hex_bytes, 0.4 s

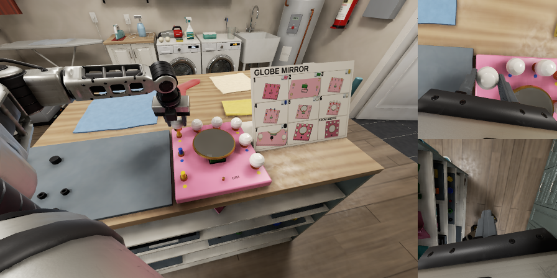R 462 339 -67, 15 98 10, 53 0 -85, 0. L -118 353 468, -1 94 34, 100 0 4, 45. Base. Head 28 43. Camera 1351, 0 68 73, 100 0 0

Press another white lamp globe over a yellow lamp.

800800800800800800FFF7BC8058B9800800800ADB800800800800800
